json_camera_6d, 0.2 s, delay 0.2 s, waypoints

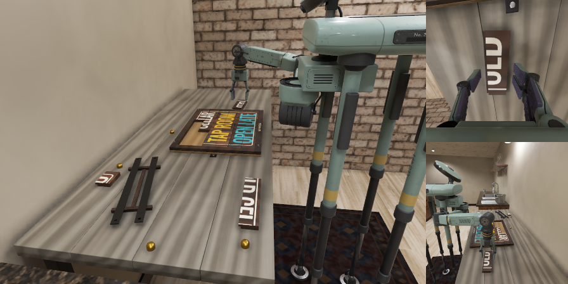R 150 -254 1524, 4 90 43, -96 -9 28, 64. Base. Camera 479, -4 -90 -42
{"arm": {"position": [0.150, -0.254, 1.524], "rotation": [-0.289, 0.419, -0.861, -0.956, -0.091, 0.277], "gripper": 0.064}, "base": [0.000, 0.000, 0.000]}

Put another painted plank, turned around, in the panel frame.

{"arm": {"position": [0.150, -0.235, 1.533], "rotation": [-0.278, 0.418, -0.865, -0.960, -0.082, 0.268], "gripper": 0.064}, "base": [0.000, 0.000, 0.000]}
